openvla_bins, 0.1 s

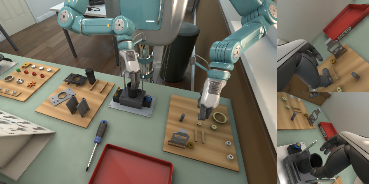R -24 -47 605, -5 69 73, 25 71 -66, 54, tips 15 12 124, 22 81 125, 4 81 125. L 226 76 507, -1 67 74, 28 -71 65, 15, tips 18 -26 106, 17 -68 107, 6 -43 74. Base. Camera 567, 1 -67 -74

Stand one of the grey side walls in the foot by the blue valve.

120 118 114 126 122 123 81 128 129 128 128 126 128 128 126 128 128 128 128 128 128 128 39 128 128 128 128 128 128 128 128 128 128 128 128
